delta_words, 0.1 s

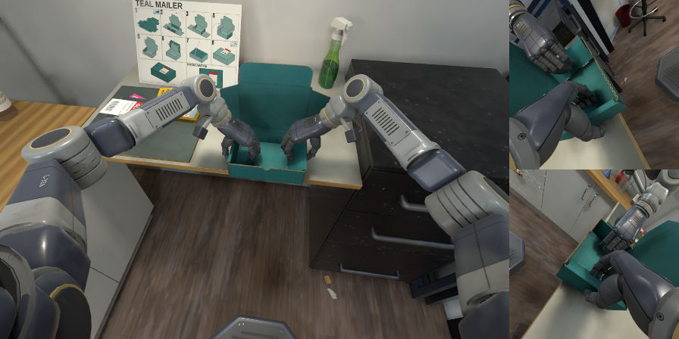R 132 531 466, 0 100 0, -100 0 6, 31, tips 16 24 123, 21 70 125, 4 71 124, -13 72 122, -27 74 109. L -49 555 482, -11 99 2, -99 -11 11, 52, tips 15 -13 124, 21 -80 125, 4 -80 125, -12 -81 121, -28 -83 109. Base. Head 8 52. Camera 1476, 0 79 62, 100 0 0

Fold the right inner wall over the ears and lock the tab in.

R down 14 near 1 tipnear 1 ccw 2 close 29t502522494i500489498m500494499r500496500l500496500 L left 3 down 12 near 2 tipleft 2 open 3t500499500i502496502m500500501r500500500l500501500 B500500500 E500500
